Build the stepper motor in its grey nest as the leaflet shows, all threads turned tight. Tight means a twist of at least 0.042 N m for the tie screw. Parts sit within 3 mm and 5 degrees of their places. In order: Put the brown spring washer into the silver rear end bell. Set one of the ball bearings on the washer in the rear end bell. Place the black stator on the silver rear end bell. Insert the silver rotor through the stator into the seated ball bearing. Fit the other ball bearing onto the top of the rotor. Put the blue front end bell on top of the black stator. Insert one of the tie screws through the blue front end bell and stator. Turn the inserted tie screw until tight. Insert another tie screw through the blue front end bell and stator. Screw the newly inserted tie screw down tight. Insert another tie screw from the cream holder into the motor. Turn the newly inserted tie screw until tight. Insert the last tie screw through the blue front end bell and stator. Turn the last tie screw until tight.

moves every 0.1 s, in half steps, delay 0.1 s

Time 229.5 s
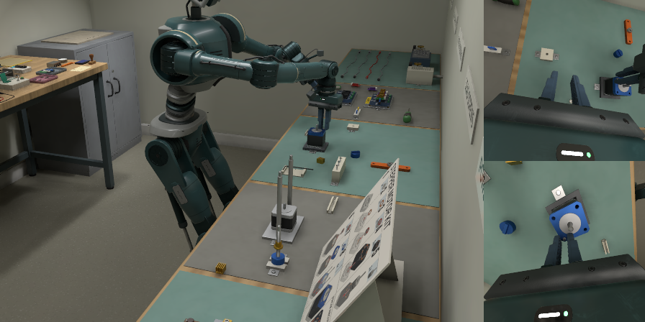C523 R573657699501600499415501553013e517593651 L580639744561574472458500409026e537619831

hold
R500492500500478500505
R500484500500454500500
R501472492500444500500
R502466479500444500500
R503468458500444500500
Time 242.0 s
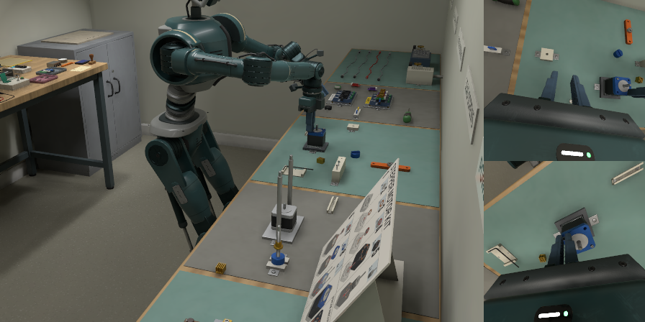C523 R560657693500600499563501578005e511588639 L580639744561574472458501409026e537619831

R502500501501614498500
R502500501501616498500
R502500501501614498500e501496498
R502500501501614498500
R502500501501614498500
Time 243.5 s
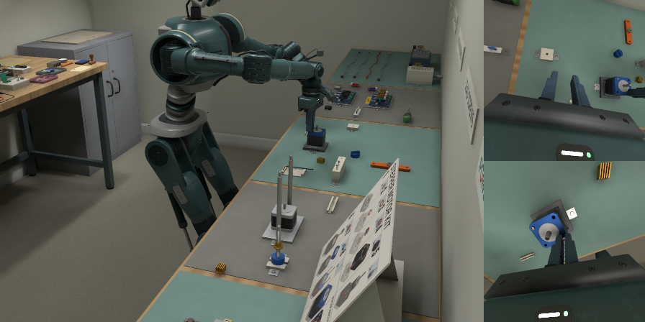C523 R560657693501600499439500421005e511586639 L580639744561574472458501409026e537618831

R502500501500614500500
R502500501501614498500
R502500501501614498500e500494500
R502498501501606498500
R502498501500568500500
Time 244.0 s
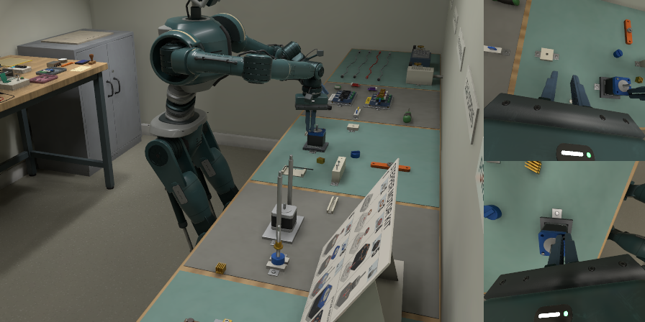C523 R560657693501600499401501512005e511586639 L580639744561574472458501409026e537618831

R502498501500526500510
R502498501501504498508
hold
R498502499500500500500
hold
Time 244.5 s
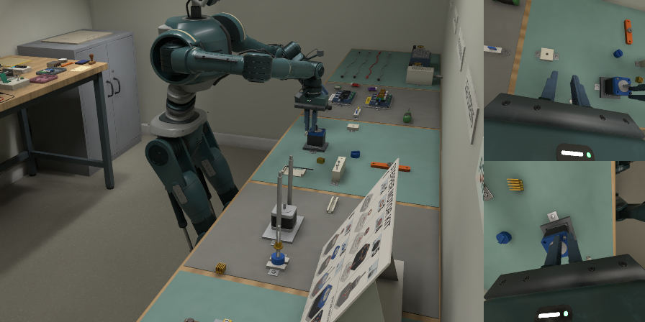C523 R560656693501600499409501541013e511585639 L580639744561574472458500409026e537618831

hold
R500500500
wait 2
R500498500
R498498499500492500500
R499498497500456500500
R499498497500418500500
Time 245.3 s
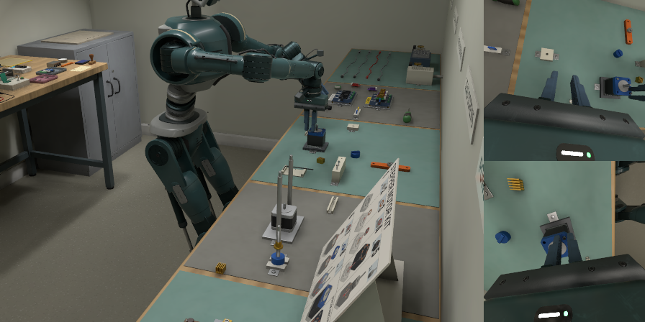C523 R560656693501600499407501537013e511585639 L580639744561574472458501409026e537618831

R500500500499398502500
R500500500499392502500
R500500500502392501500
R500500500502392501500
R500500500500392500500
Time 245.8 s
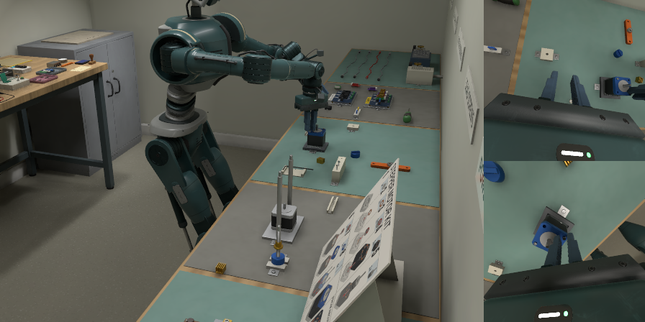C523 R560656693500600500415500447013e511586639 L580639744561574472458500409026e537618831

R500500500500394500500
R500500500500394500500
R500500500500394500500e501496503
R500500500500392500500
R500500500500392500500
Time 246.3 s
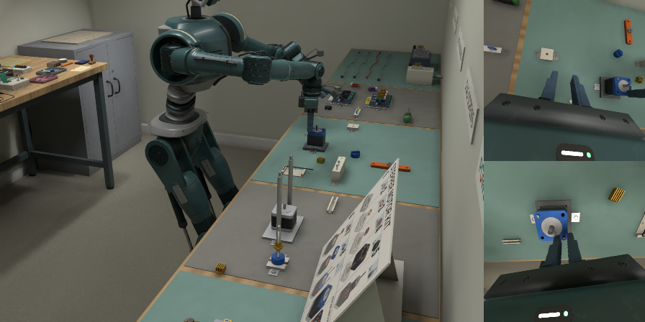C523 R560656693500600499496499400013e511587639 L580639744561574472458501409026e537618831

R500500500500392500500
R500500500500392500500
R500500500500392500500
R500500500500394500500
R500500500500394500500
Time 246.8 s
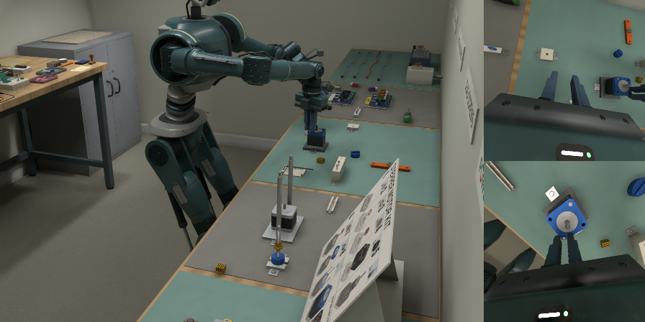C523 R560656693501600499581499441013e511587638 L580639744561574472458500409026e537618831

R500500500500392500500
R500500500500392500500
R500500500500394500500
R500500500499394502500
R500500500499392502500
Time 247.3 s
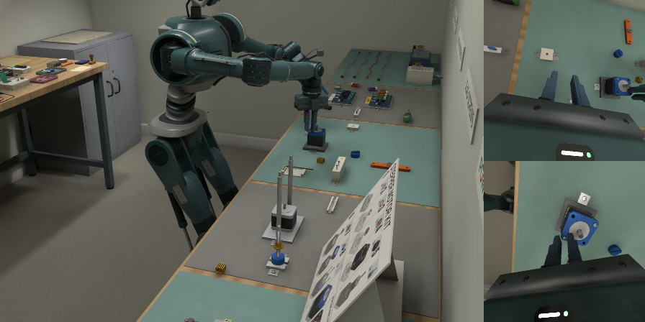C523 R560656693501600499594499533013e510588638 L580639744561574472458500409026e537618831

R499500502500392500500e502496501
R500500500500392500500
R500500500500392500500
R500500500500400500500
R500502500500436500500
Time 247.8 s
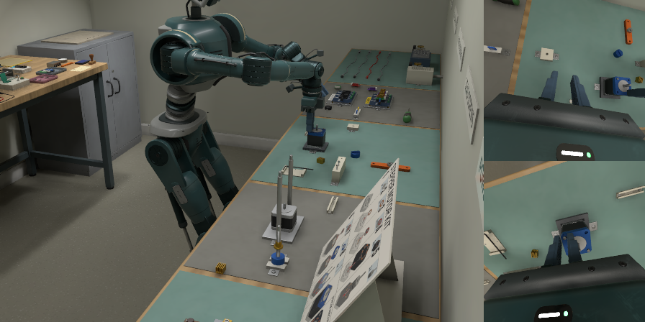C523 R560656693501600499525500597013e510588638 L580639744561574472458500409026e537618831

R500506500
R500508500
R500506500499500502500
hold
R500504500
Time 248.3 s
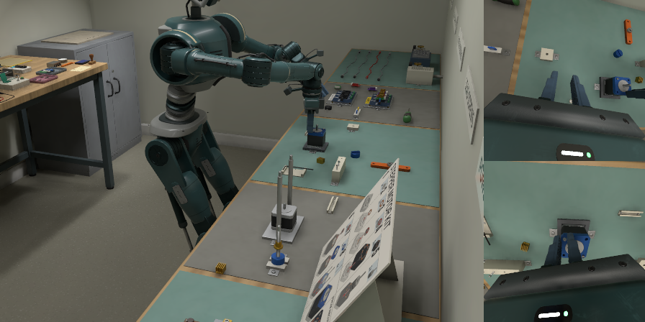C523 R560657693500600499506501600013e510588638 L580639744561574472458501409026e537618831

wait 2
R500500500
R502496501500494500500
R502494501500460500500
R500496500500420500500
R498500499500400500500
R500502500500404500500
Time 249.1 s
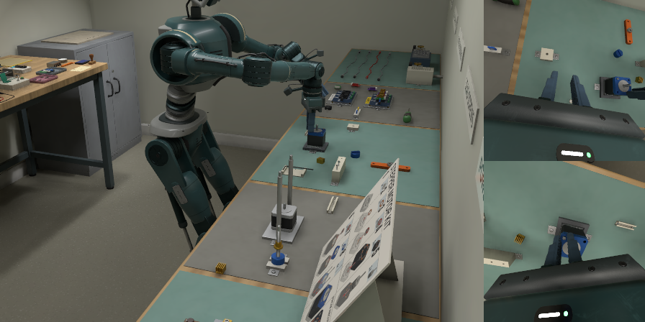C523 R560656693500600499477501597013e511588639 L580639744561574472458500409026e537618831

R500500500500440500500
R500500500500478500500
R500502500500496500500
hold
hold
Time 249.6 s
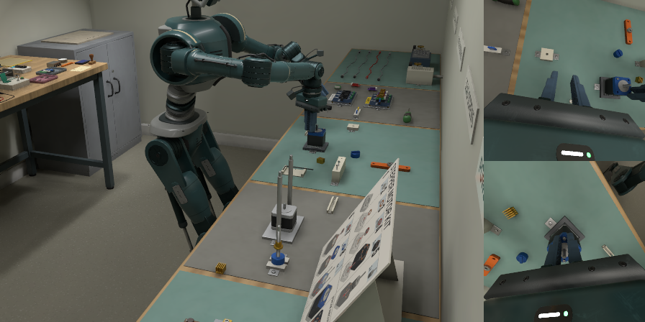C523 R560657693501600499437501577013e510589638 L580639744561574472458500409026e537618831

R500500500500500500487
hold
hold
hold
R500500500500508500500
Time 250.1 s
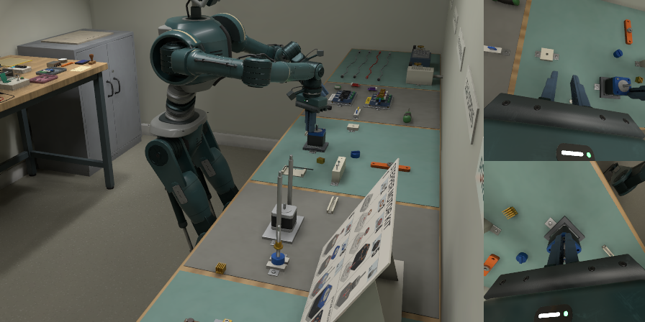C523 R560657693501600499436501577006e510589638 L580639744561574472458501409026e537618831

R500500500500546500500
R500500500500588500500e502492501
R500500500500610500500
R500498500500614500500
R500498500500614500500
